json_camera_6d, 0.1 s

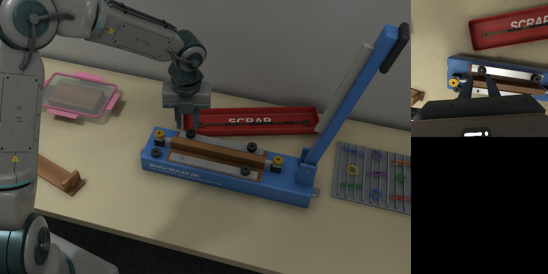R -45 -34 1141, -1 66 75, 100 3 -1, 30. Base. Camera 951, 2 -66 -75
{"arm": {"position": [-0.045, -0.034, 1.141], "rotation": [0.025, -0.749, 0.662, 1.000, 0.028, -0.006], "gripper": 0.030}, "base": [0.000, 0.000, 0.000]}

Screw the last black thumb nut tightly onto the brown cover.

{"arm": {"position": [-0.052, -0.031, 1.138], "rotation": [-0.455, -0.673, 0.583, 0.890, -0.333, 0.311], "gripper": 0.030}, "base": [0.000, 0.000, 0.000]}
